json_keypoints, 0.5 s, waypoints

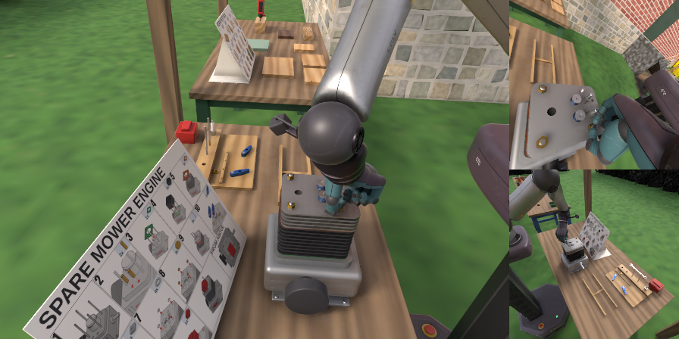R 375 1 218, 0 0 -100, -66 -75 0, 1, tips 17 34 108, 18 57 110, 7 44 74, -10 41 66, -21 39 60. Base. Camera 512 459 628, 3 -81 -59, -100 -6 3
{"arm": {"points": [374.5, 1.0, 338.3, 382.0, 8.7, 218.3, 367.8, -7.5, 218.3], "thumb": [17.1, 34.0, 107.7], "index": [18.2, 57.2, 109.7], "middle": [6.6, 43.8, 73.9], "ring": [-9.7, 40.5, 65.7], "little": [-21.5, 39.0, 59.7]}, "base": [0.0, 0.0, 0.000]}

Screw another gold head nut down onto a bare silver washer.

{"arm": {"points": [378.3, 1.9, 337.0, 387.7, -0.1, 217.0, 367.9, 2.8, 217.0], "thumb": [18.9, 43.0, 101.3], "index": [20.3, 47.5, 102.4], "middle": [6.6, 43.8, 69.5], "ring": [-9.7, 40.5, 61.3], "little": [-20.2, 39.0, 55.5]}, "base": [0.0, -0.2, 0.000]}
